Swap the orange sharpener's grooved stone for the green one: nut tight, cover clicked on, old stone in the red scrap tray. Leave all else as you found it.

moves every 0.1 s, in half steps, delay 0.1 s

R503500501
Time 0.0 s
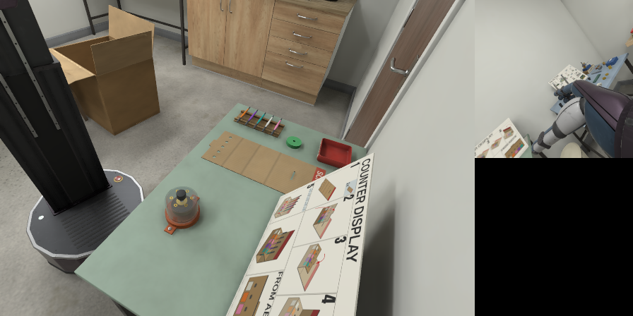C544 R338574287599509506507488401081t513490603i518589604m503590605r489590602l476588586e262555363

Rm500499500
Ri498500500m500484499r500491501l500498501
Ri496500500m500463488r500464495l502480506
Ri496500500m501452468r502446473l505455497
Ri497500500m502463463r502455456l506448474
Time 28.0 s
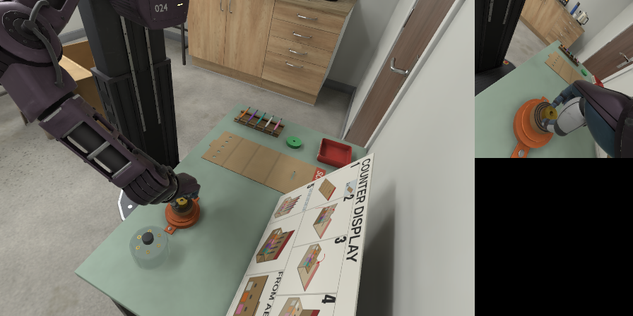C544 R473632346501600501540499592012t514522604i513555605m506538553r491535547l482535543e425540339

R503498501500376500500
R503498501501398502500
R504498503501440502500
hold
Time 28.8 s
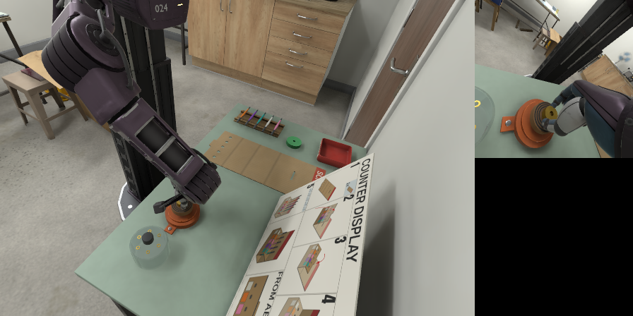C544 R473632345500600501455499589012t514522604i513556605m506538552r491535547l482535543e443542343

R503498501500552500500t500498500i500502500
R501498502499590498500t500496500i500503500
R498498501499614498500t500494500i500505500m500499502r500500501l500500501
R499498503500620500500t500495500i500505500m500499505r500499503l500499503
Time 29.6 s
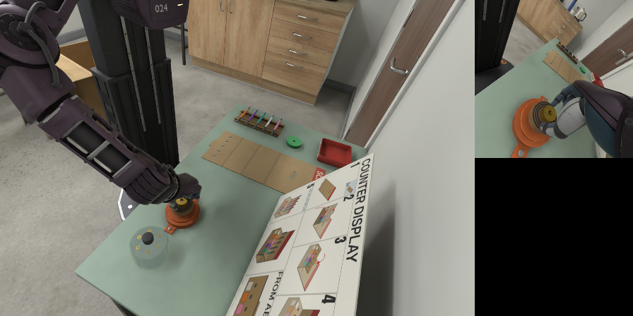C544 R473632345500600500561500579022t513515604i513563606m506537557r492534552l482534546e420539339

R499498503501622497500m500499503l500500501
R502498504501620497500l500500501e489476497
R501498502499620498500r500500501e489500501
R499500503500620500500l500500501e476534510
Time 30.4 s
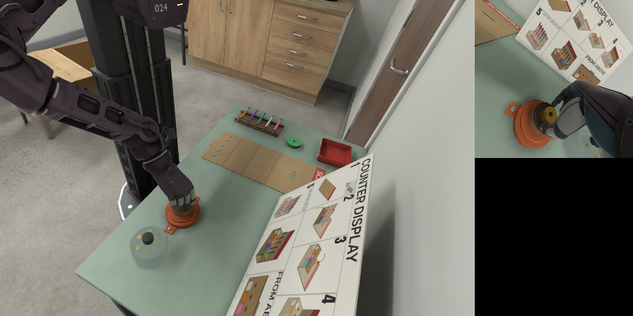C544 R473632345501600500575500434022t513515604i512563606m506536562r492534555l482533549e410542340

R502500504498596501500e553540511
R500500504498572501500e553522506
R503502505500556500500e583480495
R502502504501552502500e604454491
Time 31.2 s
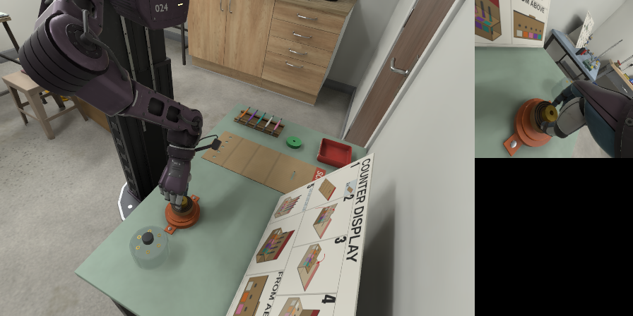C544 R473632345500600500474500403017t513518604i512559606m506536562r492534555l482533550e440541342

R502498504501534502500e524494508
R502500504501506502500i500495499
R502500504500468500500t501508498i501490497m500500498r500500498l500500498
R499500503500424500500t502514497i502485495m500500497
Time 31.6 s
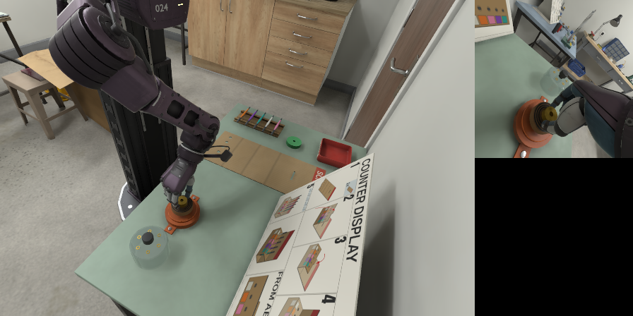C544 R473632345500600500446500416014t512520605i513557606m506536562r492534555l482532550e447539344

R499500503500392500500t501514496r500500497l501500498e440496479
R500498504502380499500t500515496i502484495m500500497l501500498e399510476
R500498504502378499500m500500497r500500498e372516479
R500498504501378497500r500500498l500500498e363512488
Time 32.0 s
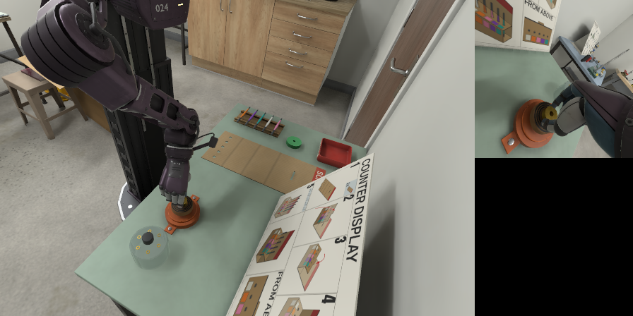C544 R473632345499600500505500400012t514522604i513555605m506536559r492534553l483533548e437539341

R499498503499376498500m500500497r500500498l500500498e366506498
R499498503499376498500e381502505
R498498501499376498500m500500497r500500498l500501498
R500498500501376497500
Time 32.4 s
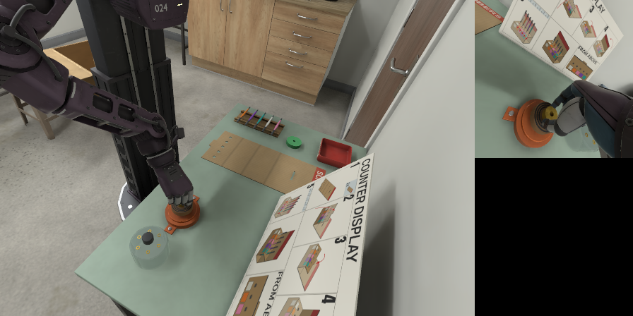C544 R473632346499600500577500436012t514522604i512555605m506536555r492534551l482533546e413540340

R500498500501376497500
R502498499501376497500t499514496i503484495m500501499r500501498l500501499
R502498499500376500500
R503498501500376500500e553508497
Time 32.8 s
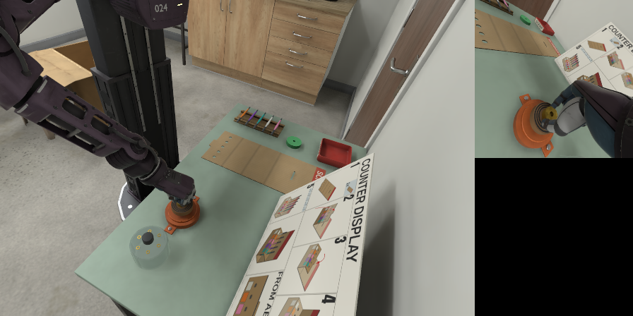C544 R473632346501600500599499513012t514521604i512555605m506536553r492534549l482534544e411535339

R502498499501376502500e549528504
R500498500499378503500
R500498500499378503500t499516496r499501499l500501499
R502498499500376500500
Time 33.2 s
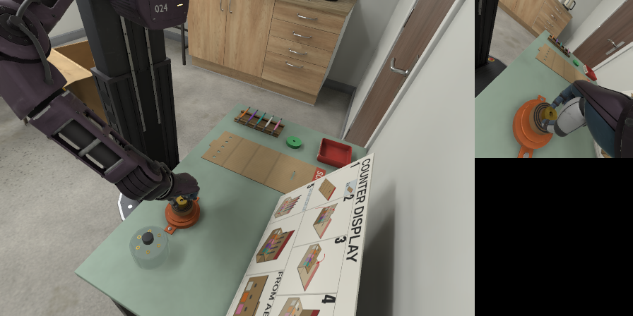C544 R473632346501600500557499582012t514521604i513554606m506537553r492535548l482534544e421538339

R502498499500376500500
R503498501500376500500
R504498500499402503500
R504498500499446503500
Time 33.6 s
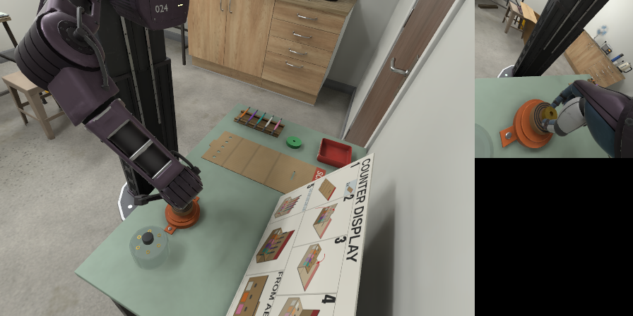C544 R473632346501600501488499599012t513522604i513555606m506537553r491535547l482535543e438542342

hold
hold
R503498501500500500500
hold
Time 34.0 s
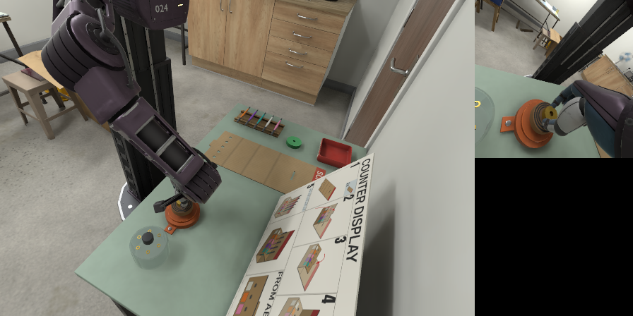C544 R473632345500600501455499589012t513522604i513555606m506537553r491535547l482535543e444542343

hold
R504498503499504498500t499510497i501487496
R504498503499516498500t499503499i500496499
R504498503500552500500t500499500i500501500
R504500503500590500500t500497500i501503500
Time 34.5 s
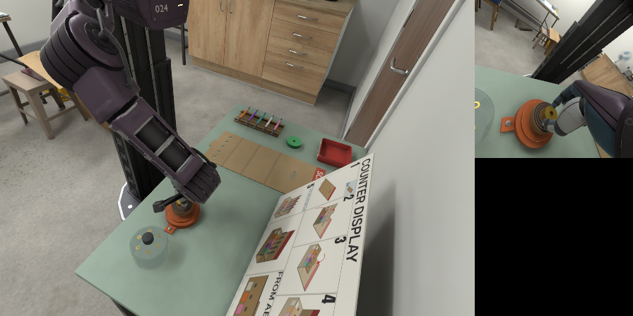C544 R473632345500600501458499591013t513522604i513556606m506537553r491535547l482535543e443542343

R504500503500616500500t500495500i500505500
R500498500500620500500t500493500i500507499m500499504r500500503l501498502
R498498501500620500500t500496500i500505499m500499506r500499503l501497503
R499498503499622498500m500499506r500499506l500499504
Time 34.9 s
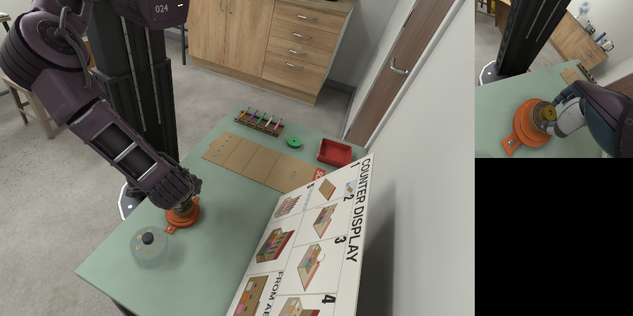C544 R473632345500600500524500597020t513517604i513561606m506537554r491535547l482535543e429541340

R500498504499622498500i499500500m499500505l500499503
R499496503499622498500t500501500m499501504
R499498503501620497500r500500502l500500501
R502498504501622497500i500499500r500500502l501500501e487478498
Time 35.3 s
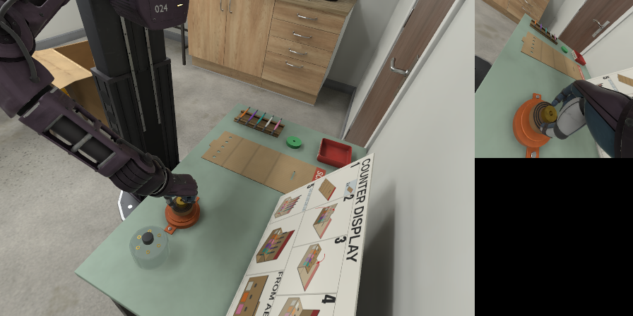C544 R473632345500600500582500558023t513515604i513564605m505536560r491534553l482533547e413537339

R502498504501622497500m500500501l501500501e488500502
R501498502500620500500l501500501e476534510
R496500502499620503500l500500502e476554515
R494502501499620503500
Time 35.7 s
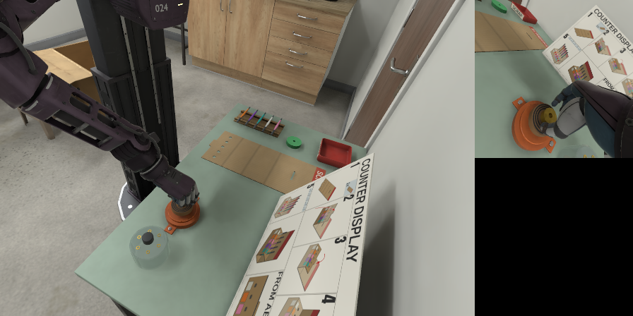C544 R474631345502600500595498470022t513516604i513563605m505537562r491534555l482533548e410536339

R496500502498620501500
R502500504500616500500e555548510
R502500504500596500500
R505502504498572501500e556520504
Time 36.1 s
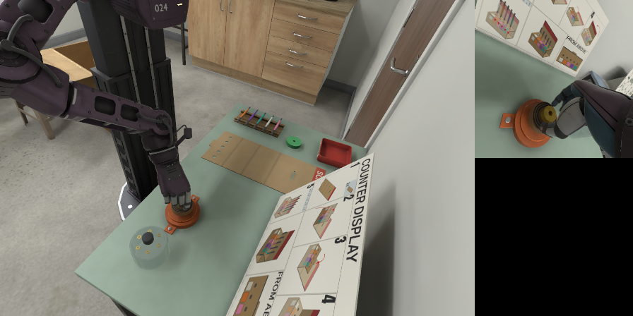C544 R473631345501600500545500411022t513516604i513563605m505537562r491534555l482533550e414547341

R503502505499556503500e583482495
R504500503501554502500e606454492
R502498499498568501500t500504500i500495500e620446501
R501498497498592501500e617454513
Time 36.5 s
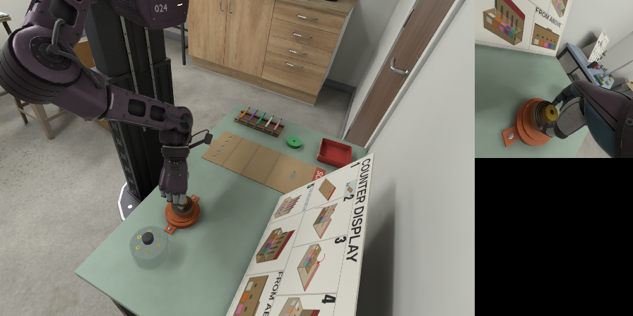C544 R473632346500600500507500400022t513516604i513563605m505537562r491534555l482533550e429545341

R502496499499592503500t500504500e592470517
R503496501501568502500t500504500i500495500e555486514
R500498504501534502500
R499498503500508500500t500501500i500495500
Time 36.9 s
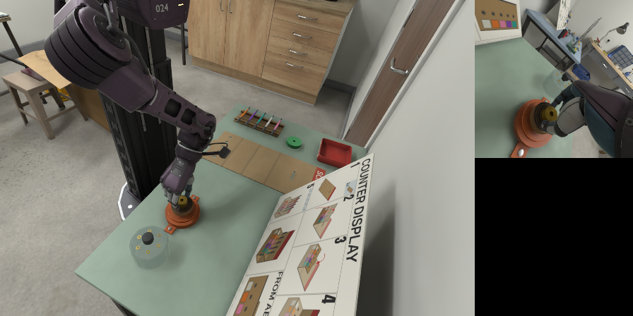C544 R473632345500600500450500414015t513520604i513559605m505537562r491534555l482533550e446539343

R499500503500472500500t500502499i500497499
R501500502500430500500t500508498i501492498m500500498r500500499l500500499
R500500504500400500500t501514496i502487496m500500497r500500498l501500498e448498482
R500500504500390500500t501515496i502487496e408514478
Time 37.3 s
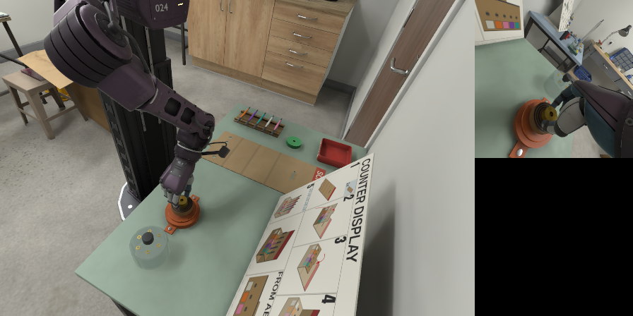C544 R473632345500600500456500410014t513520604i513557605m505537562r491534555l482533550e445538343

R500500504500388500500i502486496m500500497r500500498l501501498e379520480
R499498503499388498500t500513497m500500497r500500498l501500498e370518489
R499498503501386497500r500500498e368510497
R499498503501386497500m500500497r500500498l500500498e376502504
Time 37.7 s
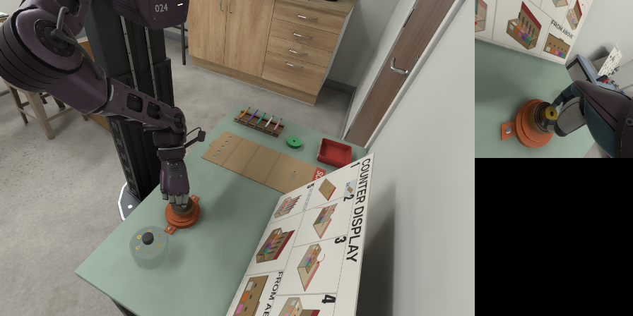C544 R473632346499600500536500407011t514522604i513556605m505537558r491534552l483533547e426541340

R500498500499388498500e406492506
R500498500499386498500m500500498r500500498l500500498
R500498500499388498500m500500498r500500498l500500498
R500498500502388499500
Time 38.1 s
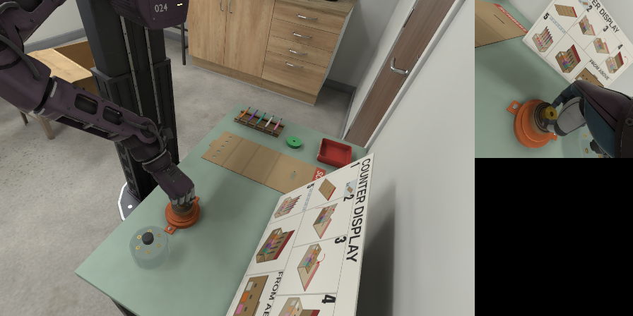C544 R473632346500600500586500449011t514522604i513556605m505537555r491534551l482533546e408540340

R502498499502388499500m500501498r500501498l500501499
R502498499500386500500e552484491
R503498501500386500500e544506498
R503498501500386500500e542528503
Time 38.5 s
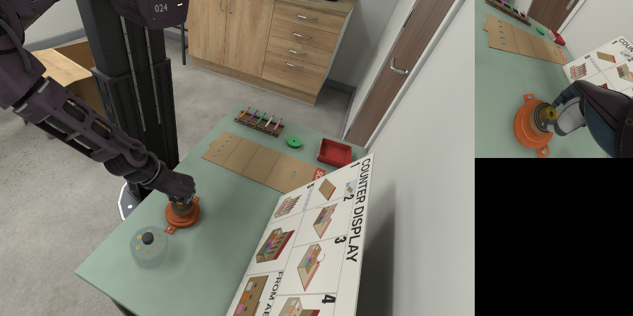C544 R473632346501600500595499531012t514522604i513555605m505537553r492535548l482534544e413534338

R500500500501388502500t498514496r500501499l500501499
R502498499501386502500
R502498499498388501500
R503498501500388500500
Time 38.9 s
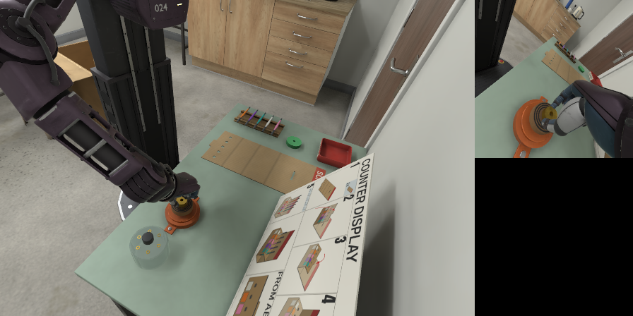C544 R473632346501600501547499588012t514522604i513555605m505538553r492536547l482535543e424539339

R503498501500388500500
R503498501501388502500
R504498500498410501500
R505498502498450501500
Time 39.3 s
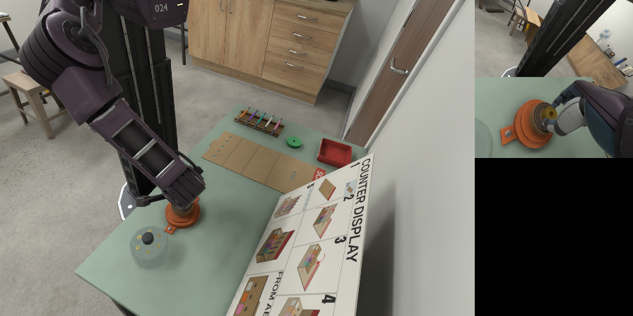C544 R473632345500600501473499596012t514522604i513555605m505538553r492536547l482535543e440541342

hold
hold
R504498503500504500500t498509498i502489497
R504498503500516500500t499503499i500496499
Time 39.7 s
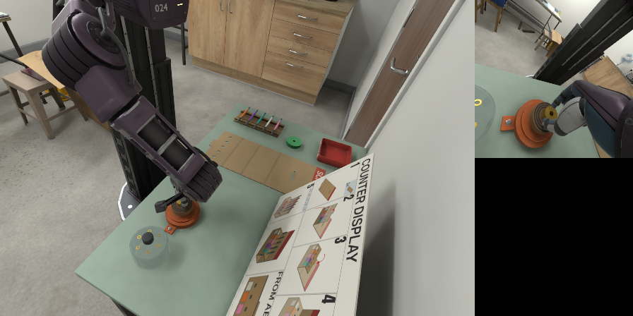C544 R473631345500600501453499588012t514523604i513556605m505538553r492536547l482535543e444542343

R504500503500552500500t500499500i500501500
R504500503500592500500t500497500i500503500
R501498502500616500500t500495500i500505500
R498498501500620500500t500494500i500505500m500499504r500500501l500499503
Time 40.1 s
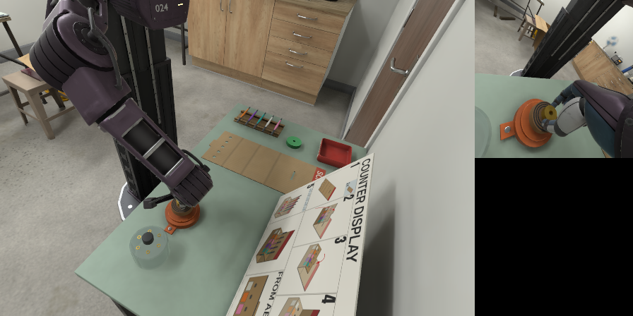C544 R473632346500600500483499598015t513520604i513558605m505538553r492536547l482535543e438542342

R498498501499622498500m500498506r500498505
R499498503499620498500t499498500m500499506r500499504l501498505e410478491
R500498504499622498500m500500505l500500503
R500498504502622499500m500501504r500500502l500500503
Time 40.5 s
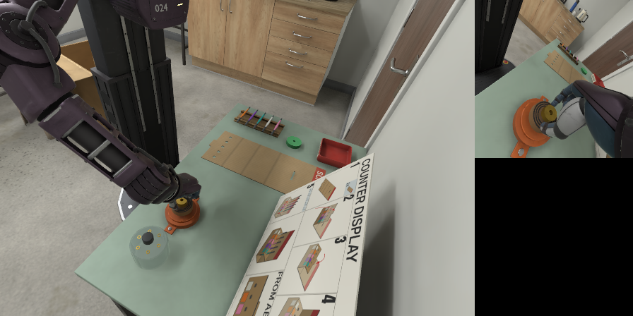C544 R473632345500600500559500581022t513515604i513563605m505536558r492534551l482534546e420539339

R501498502501622497500l500500501
R501496502501620497500r500500502l500500501
R502498504499620498500m500500501r500500502l500500501e481504503
R501498502500622500500e470536511
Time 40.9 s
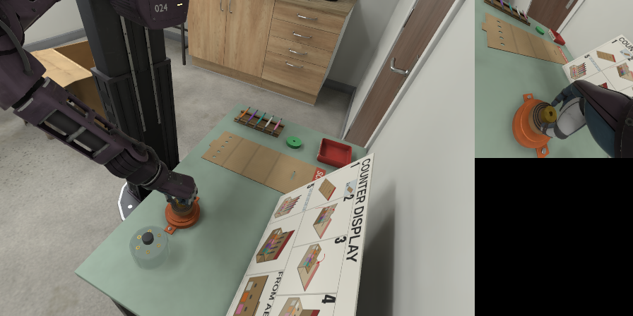C544 R473631345501600500599499512022t513515604i513563605m505537562r492534553l482533548e412534338

R496502502499622503500r500500502l501500501
R495500503499620503500r500499502l501499501
R499500503498620501500
R502500504500618500500
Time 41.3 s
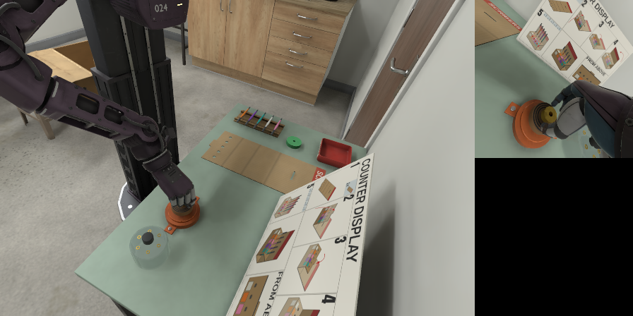C544 R473631345500600500576500435022t513515604i513563605m505537562r492534555l482533550e410542340

R502500504498598501500
R502500504498572501500e555520505
R503502505500556500500e587476493
R502500504500554500500e608450491
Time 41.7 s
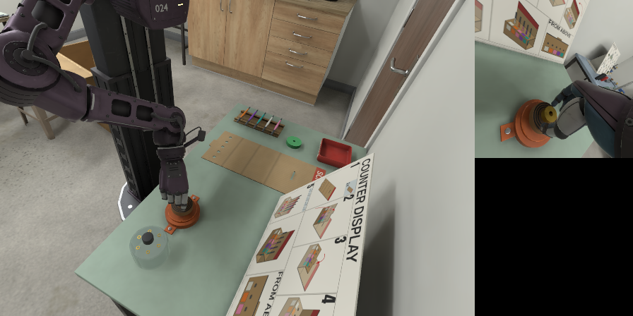C544 R473631345500600500520500402022t513515604i513563605m505537562r492533556l482533550e419550342

R502498499499568503500t500505500i500495500e622444500
R501498497499592503500e617456513
R502498499499592503500i500495500e592472517
R501496502498570501500t500503500i500495500e555488514
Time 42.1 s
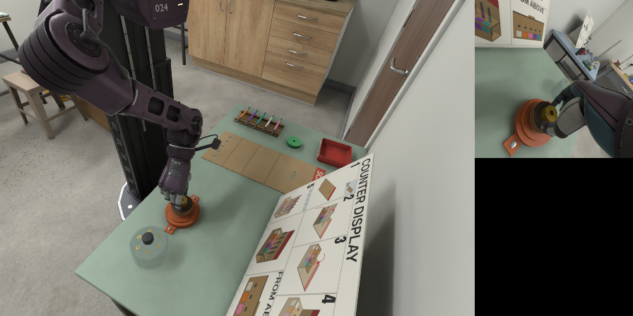C544 R473632345500600500474500403017t513518604i513560605m505537562r492533556l482533550e440541342

R502498504501536502500t500503500i500495500
R501498502500508500500t500501500i500494500
R501500502500472500500t501502500i500496499e501488497
R499500503500430500500t501508498i501491497m500500498r500500498l500500499
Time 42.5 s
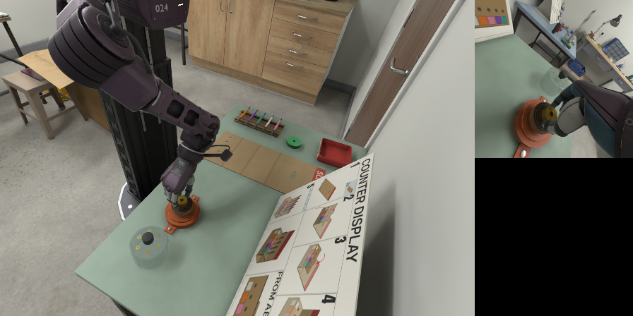C544 R473631345500600500445500416014t512520604i513557606m505537562r492533556l482533550e447539344

R500500504501400502500t502514496i502487495m500500497l500500498e445496481
R500500504500388500500t501515496i502486495r500500497l501500498e400518477
R500498504499388498500i502485496m500500497l501500498e374524480
R500498504499388498500t499513497m500500497r500500498l501500498e367518488
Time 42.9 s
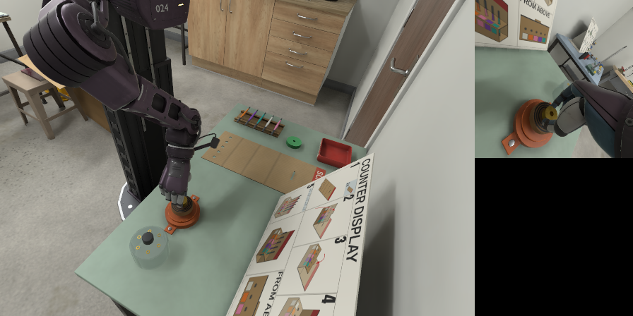C544 R473632345499600500500500400012t514522604i513555605m505537560r492533554l482533548e438539341

R499498503500388500500r500500498e369510496
R499498503500386500500m500500497r500500498l500500498e378504505
R500498500501386497500
R500498500501386497500i503485495m500500498r500500498l500500498
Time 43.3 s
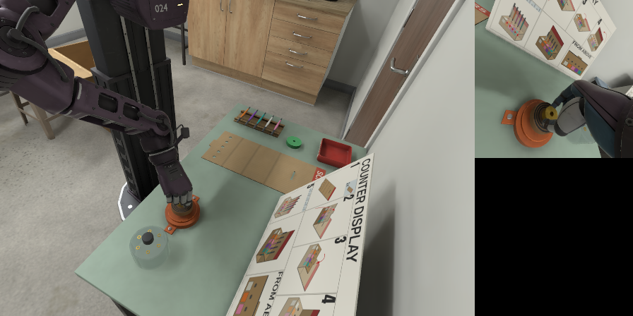C544 R473632346499600500561500421011t513522604i512556605m505537557r492533552l483533547e414541340

R500498500501386497500m500500498r500500498
R500498500499386498500
R500498500500388500500
R500498500500388500500t500514496m500501499r500501499l500501499
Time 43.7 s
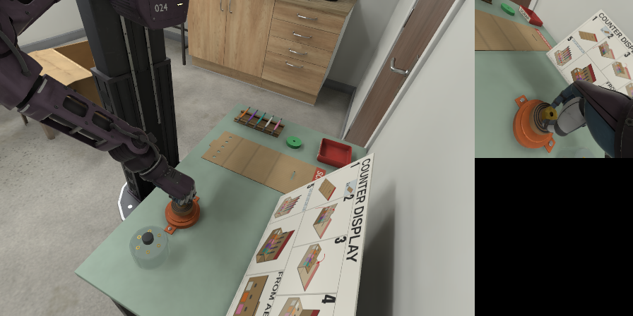C544 R473631346501600499600499496012t513522604i513555605m505537554r492533549l482533545e409536339

R503498501502386499500e548506497
R503498501500386500500e542530503
R500498500499388503500
R500498500499390503500t500515496i501487496m500500499r499501499l500501499
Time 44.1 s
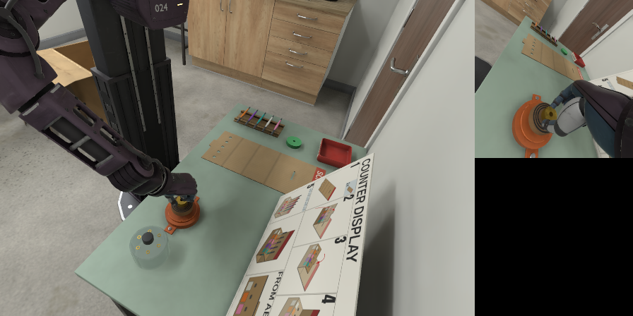C544 R473631346502600500575499566012t513521604i514554605m505538553r492534549l482534544e418536338

R502498499501388502500
R502498499500388500500
R503498501500388500500
R503498501498388501500t500513496i503485495r500501499
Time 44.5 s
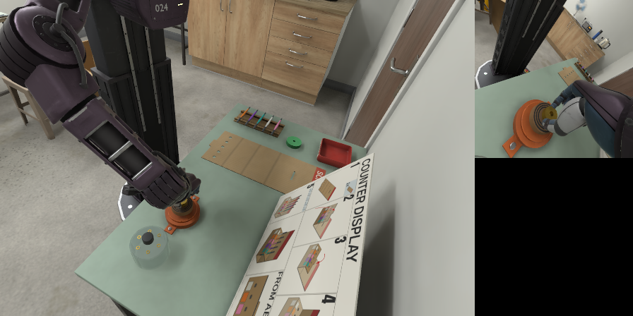C544 R473631346501600501509499600012t513522604i512555605m505538552r491535548l482535543e432540340

R505498502498410501500
R505498502498452501500
R503498501500484500500
hold
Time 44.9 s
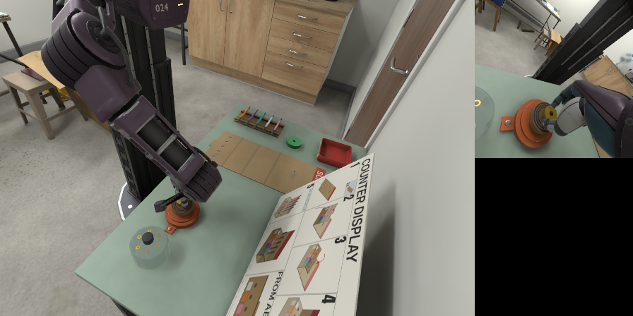C544 R473631345500600501452499588012t513522604i513556605m505538552r491535547l482535543e444541343

hold
R504498503500506500500t499509498i501488497
R504498503500516500500t500503499i500496499
R502498504500552500500t500499500i500501500
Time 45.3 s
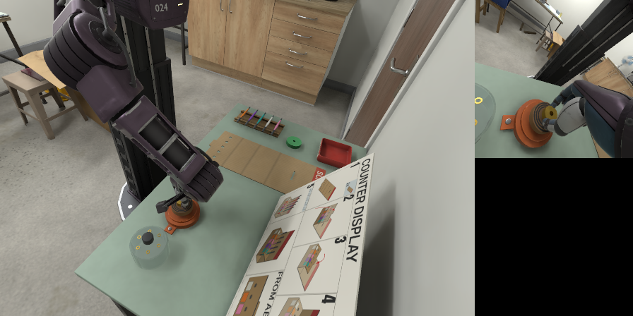C544 R473631345500600501452499588012t513523604i513556605m505538552r491535547l482535543e444541344

R502500504498592501500t500497500i500503500
R501500502500618500500t500495500i500505500
R499498503499622498500t500494500i500506500m500499504r500500503l500500502
R499498503499622498500m500498506r500499503l500499502
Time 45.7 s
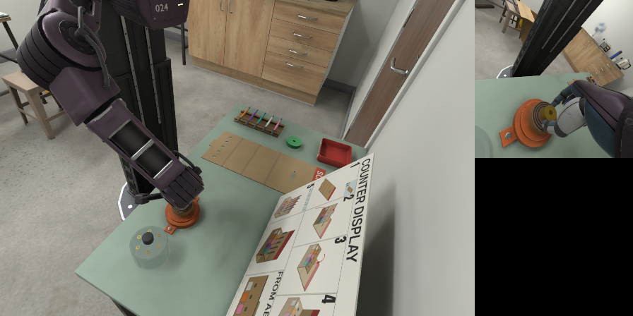C544 R473632345499600500500500600017t513519604i513560606m505538552r491535547l482535543e434541341

R499498503500622500500t500498501i500502500m500499507r500498506l500498505
R501498502502622499500i499500500m500500505r500499505l500499503e423476495
R499498503501624497500m500501504
R499498503499624498500r500500502l501500501
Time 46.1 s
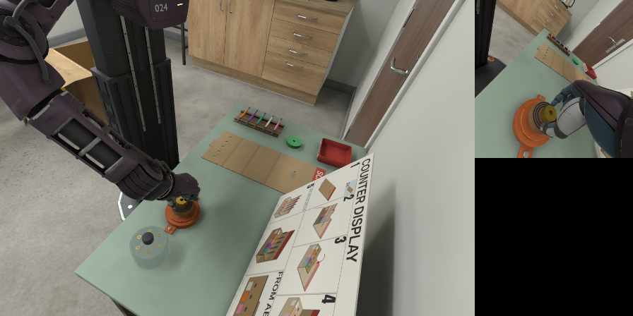C544 R473632345500600500573500568022t513515605i513564606m505536559r492534552l482533547e417538339

R502498504499624498500m500500502r500500502l501500501
R504496503499624498500e483502502
R501498502500622500500l500500501e472534510
R495500503501622502500l500500501e474556516
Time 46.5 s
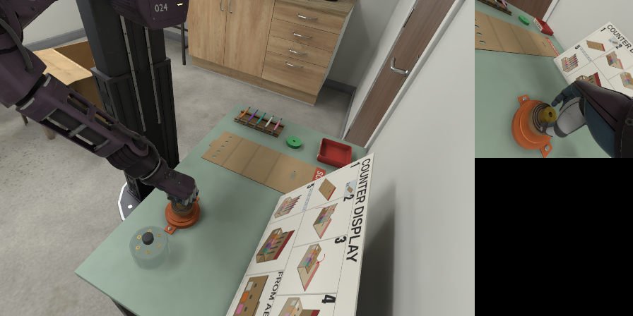C544 R474631345501600500600499492022t513515605i512563606m505537562r492534555l482533548e411534339

R495502503501622502500l500500502
R497500504498622501500
R502500504498618501500e555550510
R502500504498598501500
